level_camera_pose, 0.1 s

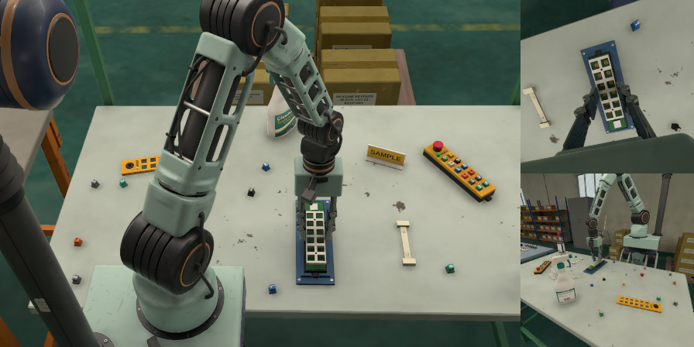R 88 1029 781, 0 99 -14, -100 0 4, 41. Base. Camera 1085, -2 73 68, 100 3 0
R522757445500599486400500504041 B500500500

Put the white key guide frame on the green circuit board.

R522758445500599486400500504036
